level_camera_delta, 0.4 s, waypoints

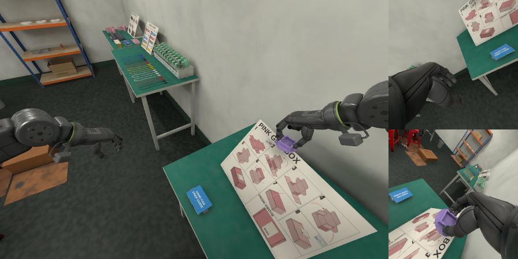R 269 335 287, 0 100 0, -64 0 77, 29, tips 13 15 105, 20 57 105, 6 57 105, -9 36 47, -18 35 43. L -272 411 299, 0 100 0, -70 0 -71, 31, tips 13 -18 104, 17 -61 105, 3 -61 105, -10 -62 102, -23 -63 91. Base. Camera 682, 0 71 70, 100 0 0

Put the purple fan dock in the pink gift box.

R499500501500500500485t502524493i498488496m499488495r500499500l500500500 L499501501500500500499t500500500i499500500m500499500r500501500l500500500 B495499492
